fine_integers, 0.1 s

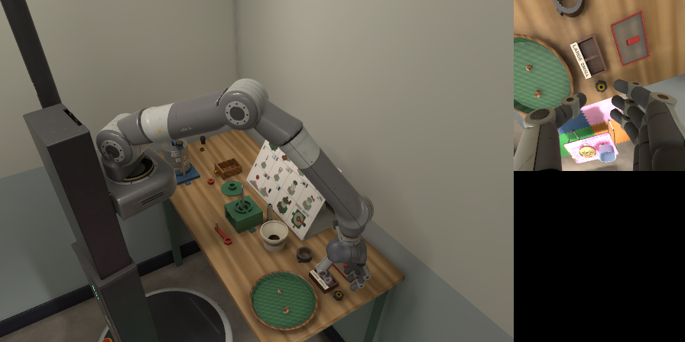R 409 -548 898, -1 1 -100, 82 -57 -2, 44, tips 0 -35 176, 30 33 178, 0 32 178, -30 33 178. Camera -253 -948 1863, 52 61 -60, 76 -65 -1
40912,-54766,89837,-27658,-14564,49,4381,0,-3495,17587,3034,3254,17793,0,3216,17789,-3034,3261,17808

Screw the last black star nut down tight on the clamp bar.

41021,-55190,86561,-27643,-14881,-3,4367,0,-3505,17579,3034,3203,17817,0,3239,17823,-3034,3305,17800
